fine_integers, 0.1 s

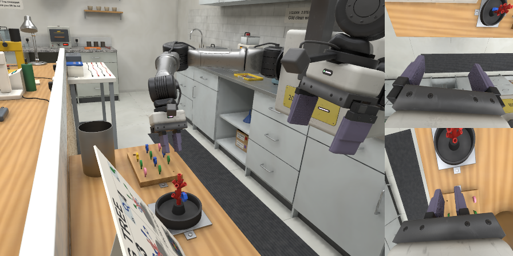R 496 -78 971, 0 47 -88, 100 1 1, 24. L 388 296 1158, 16 -7 -99, -16 -99 4, 94. Camera 728 566 1306, -39 -85 -37, -92 40 4
49585,-7786,97107,-19425,-19618,-4884,2434,38780,29578,115826,30670,-2477,2502,9400

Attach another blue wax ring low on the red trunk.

48668,-13702,95828,-18651,-18803,-5894,2434,38767,29589,115910,30679,-2474,2506,9400
